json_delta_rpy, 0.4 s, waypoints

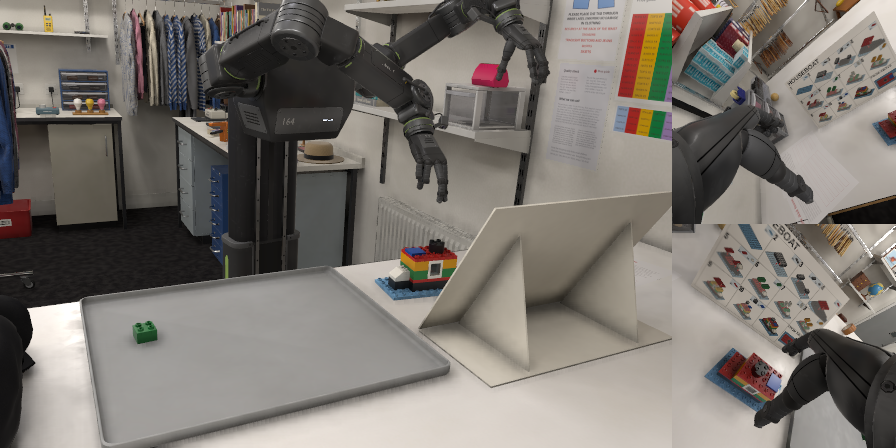R 509 51 194, 0 0 -100, 95 -30 0, 81, tips 13 -11 103, 20 85 106, 5 89 105, -8 34 55, -18 32 50. L 499 300 424, 0 0 -100, -100 0 0, 81, tips 13 10 103, 18 -89 104, 3 -89 105, -11 -90 102, -24 -88 86. Base. Camera 1326 -808 471, -76 58 -29, 59 81 5

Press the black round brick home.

{"done": true}
